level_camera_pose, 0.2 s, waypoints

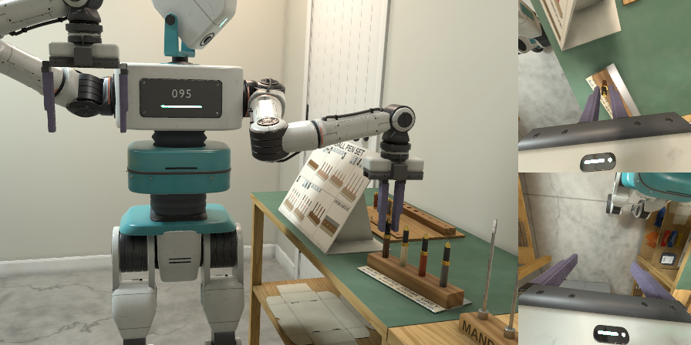R -347 135 1039, 0 100 0, 98 0 20, 128. L 322 368 1164, 0 100 0, 99 0 11, 21. Base. Camera 486, 1 21 98, 100 -3 0
R413534510500600500598500520128 L580592541500600500599500511021 B500500500

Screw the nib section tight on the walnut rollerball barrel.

L580592541500600500584500554021
